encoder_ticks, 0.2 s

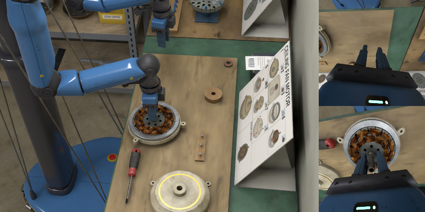R joints -19 -9 106 0 -97 16, 362 -118 86, 0 0 -100, -6 100 0, 29. L joints -7 -10 120 0 -110 -4, 360 179 159, 0 0 -100, 20 98 0, 28. Torso joints 829. Base. Camera 640 -1313 1436, -14 67 -73, 99 15 -6
1830,1943,3253,2046,949,2227,29,1965,1929,3417,2049,799,1999,28,829,0,0,2048

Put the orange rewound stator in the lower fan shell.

1831,1942,3252,2047,949,2226,35,1965,1930,3417,2049,798,2000,28,828,0,0,2048
